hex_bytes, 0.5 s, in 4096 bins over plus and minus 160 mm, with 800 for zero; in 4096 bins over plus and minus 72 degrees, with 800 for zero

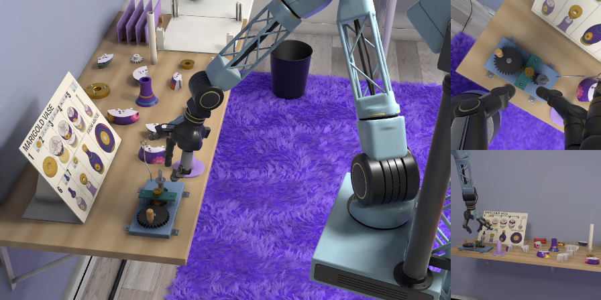R -154 1229 1544, -37 93 -2, -36 -12 93, 36, tips 0 -31 176, 30 122 159, 0 29 178, -30 122 159. Base. Camera 1388, 0 60 80, 100 0 0

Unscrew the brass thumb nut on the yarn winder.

9128DCABD8FC63764EC1C8008008008008197E18008008008008197E1800800800
